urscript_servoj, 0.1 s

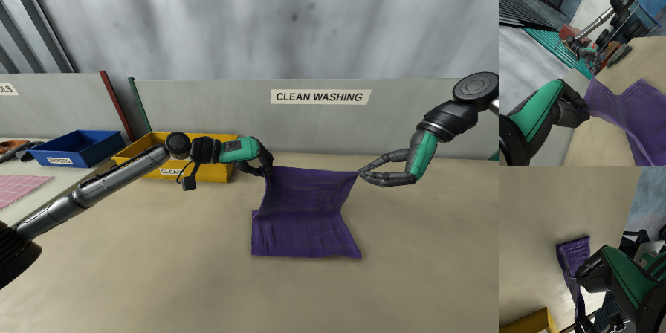R joints 100 61 -76 85 117 -97 166, 539 -249 1007, 36 75 -56, -67 -22 -71, 0, tips 14 41 124, 23 50 126, 3 50 126, -13 47 122, -28 49 110. L joints 71 48 -57 104 115 -39 -55, 535 5 1001, 29 -56 -78, -4 81 -59, 0, tips 13 -36 125, 19 -52 126, 4 -50 126, -13 -47 122, -28 -49 110. Torso joints 200. Base. Head 6 24. Camera 172 9 1265, 82 9 -56, 10 -100 -2
servoj([1.7382, 1.0730, -1.3184, 1.4910, 2.0446, -1.6997, 2.9002]) # right
rq_move(255) # right
set_thumb([0.014, 0.041, 0.124]) # right
set_index([0.023, 0.050, 0.126]) # right
set_middle([0.003, 0.050, 0.126]) # right
set_ring([-0.013, 0.047, 0.122]) # right
set_little([-0.028, 0.049, 0.110]) # right
servoj([1.2330, 0.8385, -0.9927, 1.8205, 2.0116, -0.6838, -0.9617]) # left
rq_move(254) # left
set_thumb([0.013, -0.036, 0.125]) # left
set_index([0.019, -0.052, 0.126]) # left
set_middle([0.004, -0.050, 0.126]) # left
set_ring([-0.013, -0.047, 0.122]) # left
set_little([-0.028, -0.049, 0.110]) # left
set_torso([0.200])
set_base([0.000, 0.000, 0.0000])
set_head([0.0978, 0.4214])

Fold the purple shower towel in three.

servoj([1.7268, 1.0452, -1.3261, 1.4525, 2.0355, -1.6955, 2.8948]) # right
set_thumb([0.017, 0.062, 0.116]) # right
set_index([0.020, 0.037, 0.120]) # right
set_middle([0.004, 0.045, 0.123]) # right
set_little([-0.027, 0.050, 0.110]) # right
servoj([1.2245, 0.8312, -1.0015, 1.8036, 1.9963, -0.6661, -0.9554]) # left
rq_move(255) # left
set_thumb([0.017, -0.060, 0.115]) # left
set_index([0.019, -0.038, 0.120]) # left
set_middle([0.004, -0.043, 0.122]) # left
set_ring([-0.012, -0.047, 0.122]) # left
set_base([0.000, 0.000, -0.0001])
